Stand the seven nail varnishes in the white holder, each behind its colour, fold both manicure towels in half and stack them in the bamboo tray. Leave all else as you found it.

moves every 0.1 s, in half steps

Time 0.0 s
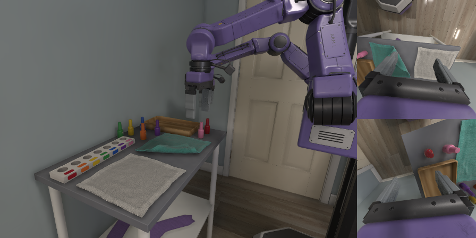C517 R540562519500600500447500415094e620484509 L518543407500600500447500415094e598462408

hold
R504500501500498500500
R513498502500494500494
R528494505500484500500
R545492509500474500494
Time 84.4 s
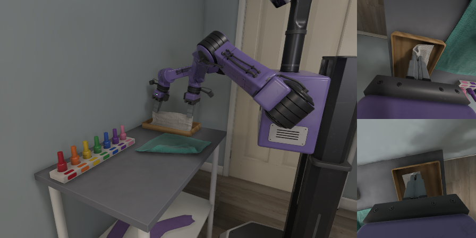C517 R470576534470594515545500589003e567510545 L518576509488599506455500411003e531493427

R519546540 L521548541e512538542
R518548534 L518546534e504544537
R515546527 L514544529e496546527
R513544523 L513544523e493548522
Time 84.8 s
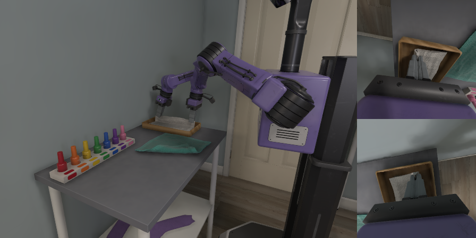C517 R473585540470594515545500589003e569513549 L521585516488599506455500411003e532501434

R509536518 L509536518e492544519
R507528515500502500520 L507528515499500502520e497534512
R504516508 L504514508e494524505
L503506502499502502500e493516500
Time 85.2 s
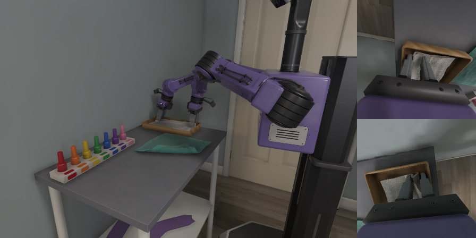C517 R475591543470594516546500589023e570515551 L522591519487599506455499411023e531508436

L500500500e489514495
hold
hold
hold
hold
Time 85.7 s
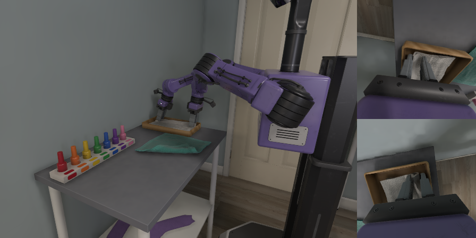C517 R475591543470594516546500589023e570515551 L522591519487599506454499411023e529510436

R500488500 L500488500
R500476500 L500472500
R500454500 L500444500
R499438497e509480501 L501424496e500466483
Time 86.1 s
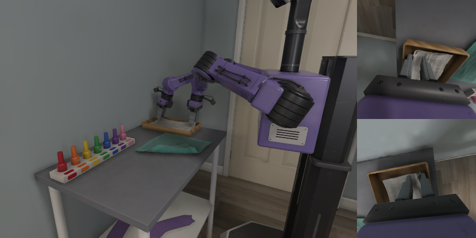C517 R475587543470594516546500589023e571513551 L522586519487599506454499411023e530507435

R499430487 L497418479501498498500
R496436473497502498503 L492428458499496497504
R494450455496502495500 L483454425498492496500
R491464438496500492500 L478478400497488493506e462454414
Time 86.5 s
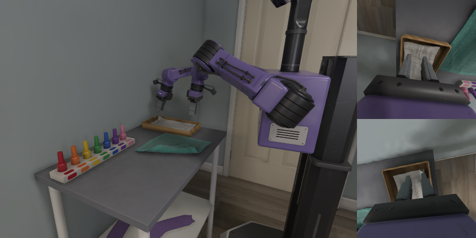C517 R474575539471595514547501588026e571509549 L521573512488599505456500410027e527498427

R490484418495500489500 L474494383497486493500e457462400
R486498403495500487503 L474498378497486493500e460468395
R487508394493502485500 L474498375496486492500e469472394
R489508393493502485500 L475498377496486492504e475476391
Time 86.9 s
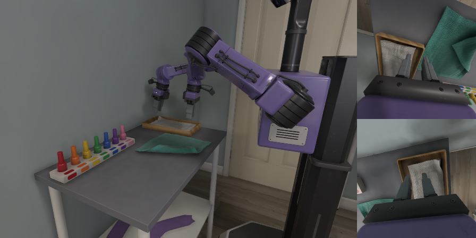C517 R472574523479597511547500588029e563508540 L516572490492600504464501407029e520491408

R489508393492502487500 L475500377496486492500e482482391
R487506392492500487503 L477502378496486492500e487488392
R487508392492500487500 L476514382496486492500e490498398
R487508394493500485500 L479532393496486492500e491510411
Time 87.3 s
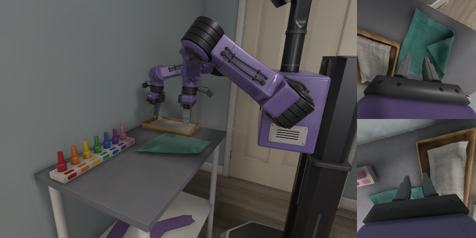C517 R470575505487599507548500588032e555511526 L513572471495600502472501404033e517489388

R488508397493502485500 L484564421497488493500e486524447
R488508400492502487503 L490590452496490495503e479536481
R489508410493500488500 L496592478e477538506
R489506420494500491500 L500580493498496499500
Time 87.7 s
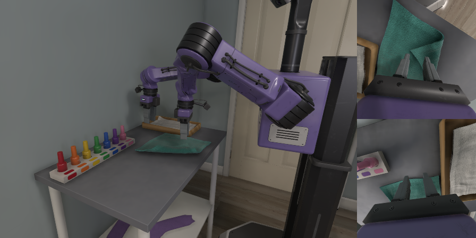C517 R468576486496600503548500588035e549517509 L510584457499600500479500402036e514495382

R493504439497500493500 L501554498
R497502459498502496500 L501534498
R499500480 L500514500
R498500492
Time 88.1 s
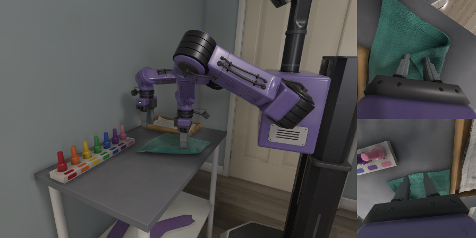C517 R467577475500600500549500587035e548523495 L510594457499600500480500402036e512497384

L501500503500500500497
hold
hold
hold
hold
